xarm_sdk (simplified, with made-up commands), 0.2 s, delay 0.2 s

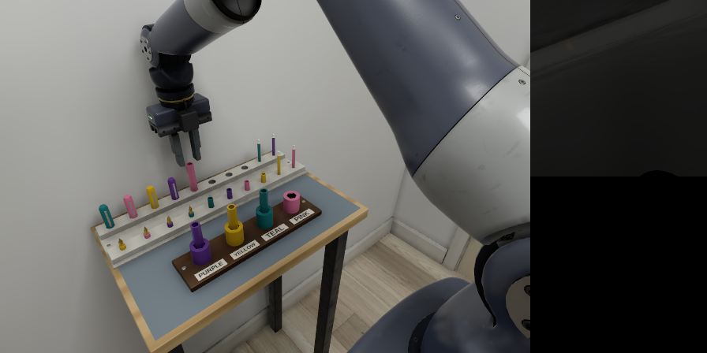R 646 35 86, 0 0 -100, 0 -100 0, 27. Base. Camera 81 258 434, 66 -49 -57, -61 -79 -3
arm.set_servo_cartesian([645.8, 35.3, 85.5, 179.9, 0.1, 0.0])
arm.set_gripper_position(206)
base.move(0.0, 0.0, 0.0)

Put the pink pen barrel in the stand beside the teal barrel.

arm.set_servo_cartesian([645.7, 35.8, 75.1, 179.8, -0.1, 0.0])
base.move(0.2, 0.1, 0.0)
